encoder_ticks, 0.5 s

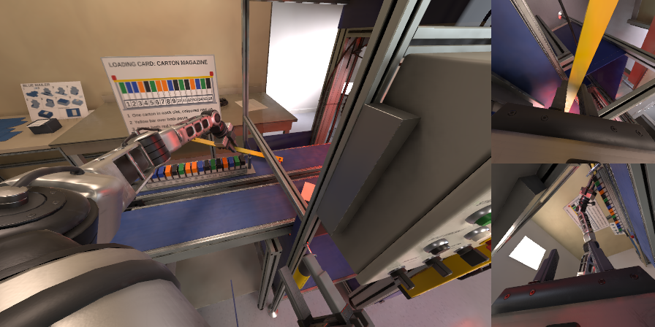R joints 17 45 -83 132 -104 -28 57, 252 43 1054, 47 84 26, -24 40 -88, 57. L joints 62 49 -54 43 81 -57 -91, 621 489 946, 51 -10 -85, 84 28 47, 21. Torso joints 487. Base. Head 36 38. Camera 110 51 1373, 64 46 -61, 59 -81 0
2244,2557,1100,3547,869,1727,2693,57,2749,2608,1434,2538,2975,1397,1015,21,487,0,0,2048,2457,2480

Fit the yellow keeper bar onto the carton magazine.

2244,2558,1100,3547,868,1726,2693,57,2754,2599,1449,2508,3005,1371,917,12,487,0,0,2048,2456,2480
